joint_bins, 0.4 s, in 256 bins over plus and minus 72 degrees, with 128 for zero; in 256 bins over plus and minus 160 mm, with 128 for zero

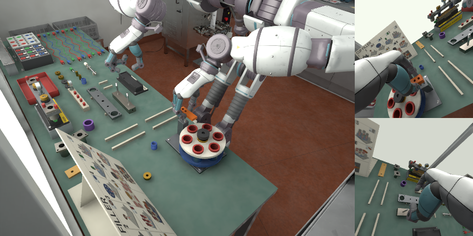R joints 117 30 -90 118 58 -100 104, 659 0 225, 0 0 -100, 94 -33 0, 26, tips 24 26 134, 25 90 136, 9 54 93. L joints 132 73 -117 138 51 -65 75, 565 258 149, -1 -1 -100, -100 2 1, 18, tips 22 -37 153, 33 -75 155, 9 -75 154. Torso joints 473. Base. Camera 1019 753 710, -48 -57 -67, -78 62 3

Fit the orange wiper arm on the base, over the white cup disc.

128 128 128 128 128 128 128 56 128 128 128 128 128 128 128 128 128 127 128 128 128 127 128 129 8 127 128 128 127 129 128 128 128 128 128 128 128 128
